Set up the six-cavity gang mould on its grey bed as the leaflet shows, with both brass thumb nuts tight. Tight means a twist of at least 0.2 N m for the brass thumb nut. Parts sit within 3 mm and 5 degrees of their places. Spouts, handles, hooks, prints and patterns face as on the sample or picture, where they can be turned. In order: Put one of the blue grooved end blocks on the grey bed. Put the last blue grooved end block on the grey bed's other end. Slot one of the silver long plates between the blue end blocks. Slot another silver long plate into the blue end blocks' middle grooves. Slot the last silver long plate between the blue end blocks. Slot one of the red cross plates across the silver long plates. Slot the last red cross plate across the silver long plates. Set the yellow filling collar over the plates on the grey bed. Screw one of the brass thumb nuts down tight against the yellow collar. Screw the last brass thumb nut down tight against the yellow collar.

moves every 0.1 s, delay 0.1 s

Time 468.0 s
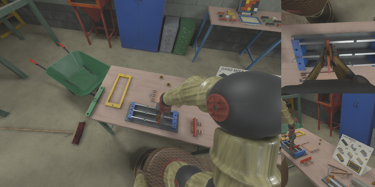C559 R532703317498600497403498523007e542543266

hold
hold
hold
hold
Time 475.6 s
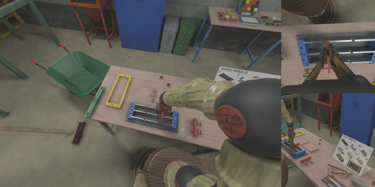C559 R532697316499600499403499524007e542540261

R501504499
R501505499
R501505499
R501505499
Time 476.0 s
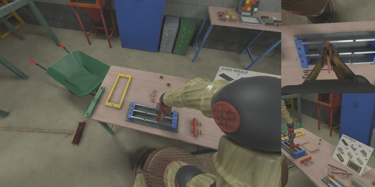C559 R532700316499600499403499524007e542541263

R501503499
hold
hold
hold
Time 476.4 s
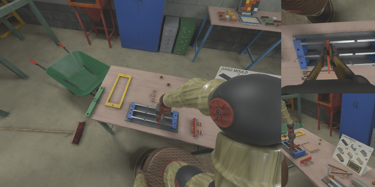C559 R532701316499600500403499524007e542542264

R500502498
R500506499
R500509499
R501512499
R500512499
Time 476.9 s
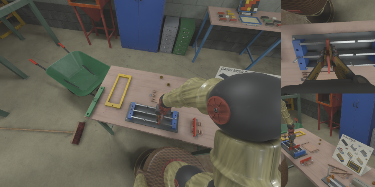C559 R532704317499600500403499524007e541544267

R501508499
R501505499
R501503498
hold
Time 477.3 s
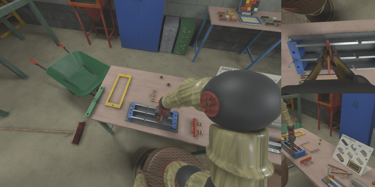C559 R532708316499600499403499524007e541546270

hold
R500501498500500500513
hold
hold
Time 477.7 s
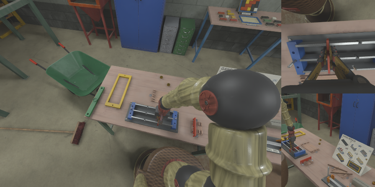C559 R532708317499600499403499523007e541546270

hold
hold
hold
R501498499
